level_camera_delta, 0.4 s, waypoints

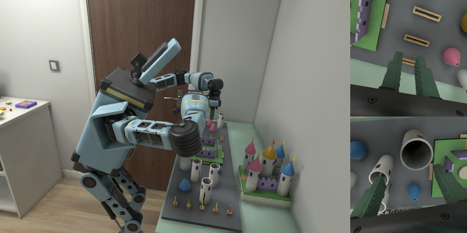R 103 510 920, 0 100 0, -1 0 100, 72. L 257 529 1239, 1 100 0, 7 0 100, 19. Base. Camera 1570, 2 40 92, 100 -5 0

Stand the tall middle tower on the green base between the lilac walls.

R488506517500500500500 L526454573500492500500
